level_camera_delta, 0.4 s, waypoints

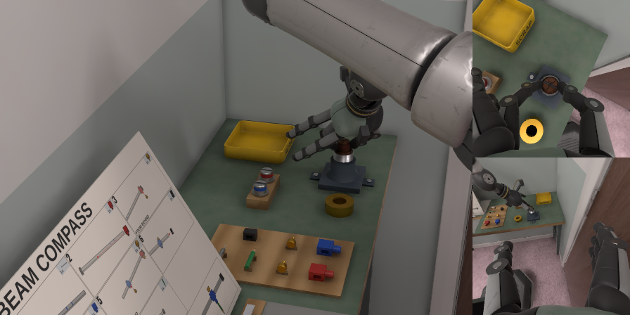R 588 482 1303, -80 50 33, 37 -2 93, 126, tips 0 -75 145, 23 74 147, 0 74 147, -23 74 147. L 191 693 1320, -9 82 57, 99 0 15, 21, tips 0 18 145, 23 -102 129, 0 -21 147, -23 -99 133. Base. Camera 778, -1 48 88, 100 2 0

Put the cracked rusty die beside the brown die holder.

R500500500 L493478501500498500481t500475487i500506505m500539479r500505504 B500500500
